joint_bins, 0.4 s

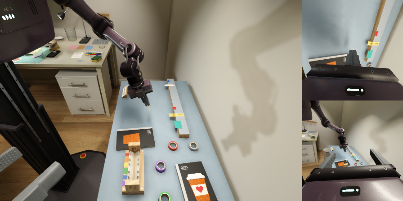R joints -24 108 -42 102 69 62 -105, 363 -320 414, 27 96 -7, 92 -24 31, 110. L joints 21 41 -50 102 -54 -62 30, 450 181 123, 35 9 -93, 90 23 36, 0. Torso joints 921. Base. Camera 547 -402 628, -10 77 -63, 99 16 3

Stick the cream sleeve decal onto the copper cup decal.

128 128 128 128 128 128 128 255 129 88 111 110 135 102 135 0 128 128 128 128
